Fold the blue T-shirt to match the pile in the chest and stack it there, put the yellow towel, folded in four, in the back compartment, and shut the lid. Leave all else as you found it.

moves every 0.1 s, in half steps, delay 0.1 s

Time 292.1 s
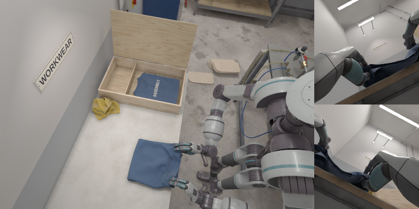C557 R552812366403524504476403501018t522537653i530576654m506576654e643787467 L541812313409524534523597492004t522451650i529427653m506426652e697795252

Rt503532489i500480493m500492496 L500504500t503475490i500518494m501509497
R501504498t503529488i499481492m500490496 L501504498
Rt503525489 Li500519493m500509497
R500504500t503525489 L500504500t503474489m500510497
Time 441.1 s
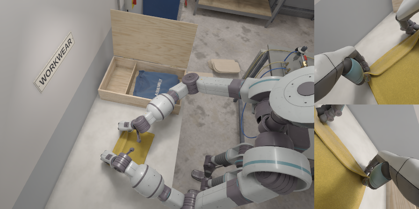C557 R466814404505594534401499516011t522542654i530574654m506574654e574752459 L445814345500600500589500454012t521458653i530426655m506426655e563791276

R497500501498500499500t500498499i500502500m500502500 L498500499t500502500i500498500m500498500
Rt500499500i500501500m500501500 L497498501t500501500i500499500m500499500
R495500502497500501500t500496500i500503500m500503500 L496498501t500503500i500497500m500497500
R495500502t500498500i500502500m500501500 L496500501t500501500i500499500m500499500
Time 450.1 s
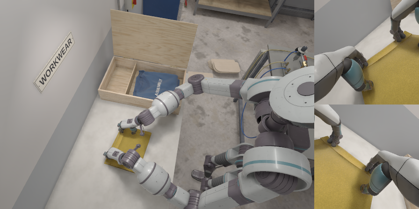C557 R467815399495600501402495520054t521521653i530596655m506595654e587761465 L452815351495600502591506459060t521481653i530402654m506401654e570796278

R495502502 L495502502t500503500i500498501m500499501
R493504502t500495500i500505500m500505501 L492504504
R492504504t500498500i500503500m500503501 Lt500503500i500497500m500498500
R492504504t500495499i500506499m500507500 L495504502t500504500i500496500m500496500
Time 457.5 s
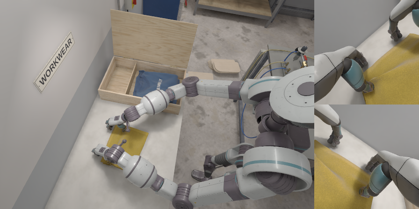C557 R447816403500600500402500520073t521511653i530604655m506605654e574755455 L434815356500600500591500459071t522488653i530397655m506396654e554786288

R500502500
Lt499498500
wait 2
R497504501
hold
Lt500498499
hold
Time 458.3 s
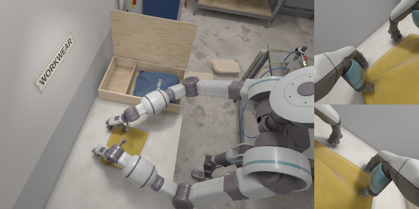C557 R447816404500600500402500520073t521511653i530604655m506605654e574755455 L434815356501600500591499459071t521488653i530397655m506396654e554786288

R500502500i500499500 Li500501500m500501500
R500496500501500498500t500502500i500498500 L501498498500500500500t500499500
R504490501499500496500t500500499i500499500 L501492496499498497500t500497501
R506486502498500493500t500501500i500499500 L502488494497496497500
R505486504498500493500t500508500i500495500m500497500 L505486493496496494500t500493500i500503500m500502500
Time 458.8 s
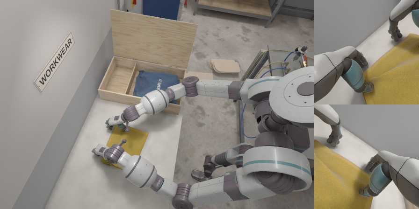C557 R448815404502600500402502520071t521512653i530603655m506605654e574754456 L435814356502600499592498460069t522486653i530397655m506397654e553786288

R507488505498500493500t500503500i500498500m500498500 L506490494496494492500t500498500i500502500
R509492503499500491500i500499500m500499500 L507494492497492490500t500497500i500503500
R509496503498500489500t500509500i500493500m500496500 L509500493497492490500t500488499i500508499m500505499
R509498503498502489500t500501500i500498500m500498500 L509500493497490490500t500499500i500502500m500502500
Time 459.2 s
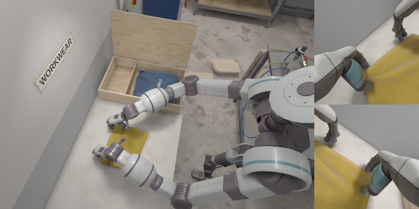C557 R450812404508600498402508520065t521516653i530600655m506603654e573753456 L437812354508600497593492464062t522482653i530400655m506399654e552785289

R509500505498502489500t500502500i500497500m500495500 L509502493495490490500m500500501
R509504503498502489500t500503500i500497500m500499500 L509504493495490490500t500504500i500499500m500502500
R507504505t500509499i500493499m500497499 L506506496496494492500t500501500i500501500m500503500
R506508502499500496500t500499500i500501500m500499500 L503508497
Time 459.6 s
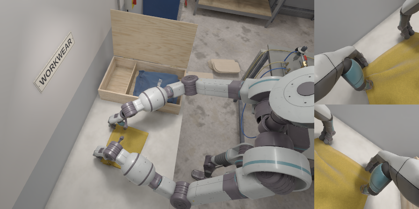C557 R452812405516599496404516521055t522522653i530595655m506599654e572752455 L439813352515599495595484472057t522480653i530403654m506402654e551784290

R504510501t500496500i500503500m500498500e499496502 L503510499
R500510500500500500500 L503512499
hold
L500504500
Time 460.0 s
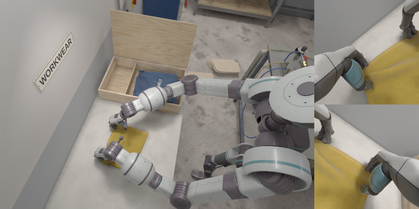C557 R453814405517599496404517521056t521520653i530596654m506597654e572752455 L439814352516599495594483472056t522480653i530403655m506404654e551784290

R500502500
hold
hold
R500500500 Li500501500
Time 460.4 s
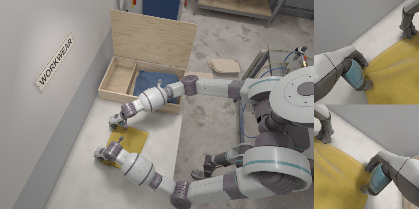C557 R453814405517599496404517521056t521520653i530596654m506597654e572752455 L439814352516599495594483472056t522480653i530404655m506404654e551784290

L500504500501500498500m500499500
R500504500 L500504500499500496500
R500508500 L498504499498500493500
R500510500 L498504499499498491500
R500510500501500498500 L498504499499498491500
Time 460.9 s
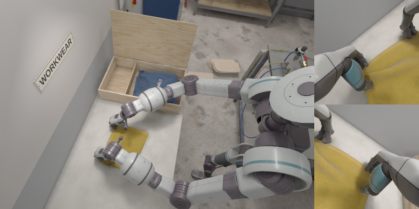C557 R453815405516599496404517521056t521520653i530596654m506596654e572752455 L439815352519598494594481472056t522480653i530404655m506404654e549783291

Rm500500501
R500506500
R497506501 L498506499
R495506502i500500501 L493504502
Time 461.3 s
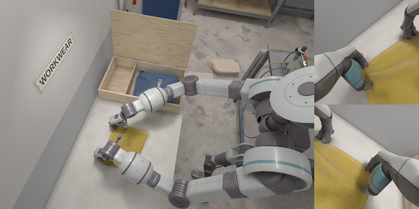C557 R453815405516599497404517521056t521520653i530596654m506596654e572752455 L439814352521598494594478473056t522480653i530404654m506404654e549782292

R488504504i500501501 L487504502i500499500m500499501
R483504505 L482502504
R479506505 L477504505
R477506505i500504500m499503500 L477504505i500497501
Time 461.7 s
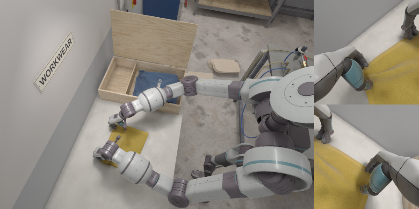C557 R451815406517599497404517521054t521520653i530594655m506595654e570751453 L437815353522597494594478473055t522480653i530406654m506404654e546780294

R477506507 L477506505
R478506507i501505500m499503501 L477506505i500496501
R478506507m500503501 L475508506
R477508507i501505500 L475508506i500495500
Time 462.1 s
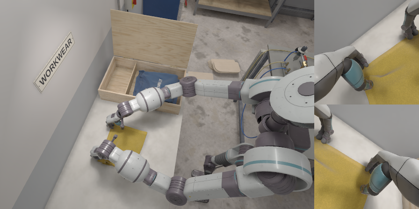C557 R446815407517598496404517521055t521520653i530594654m505596654e568750450 L432815354522597494594478473055t521480653i530406655m506405654e543777296

R475508506i500505501 L475508506i500494500m499497501
R477508507i500505501 L477510507
R477508505 L477508507
R477510505 L475510504i500494500
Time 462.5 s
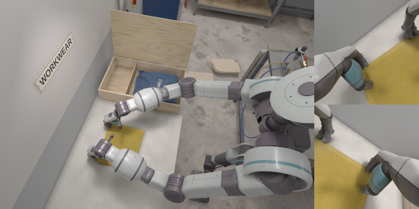C557 R442815408517599496404517521056t521520653i530595655m506596654e565748447 L428815355521598494594478472055t522480653i530405654m505405655e540774299

R477510507i500506500 L475510504
R476508509 L475510506m501497500
R476508509 L475510506i500495501m501496501
R478508507 L477508505
